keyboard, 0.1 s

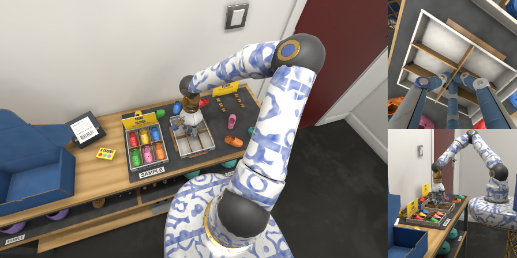R -9 691 451, 1 100 -6, -30 6 95, 4, tips 0 -11 148, 7 6 146, -8 6 145. Base. Head -17 56. Camera 732, 0 83 56, 100 0 0

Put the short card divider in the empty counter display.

> z6 thumb 0 -2 0 middle -1 1 1
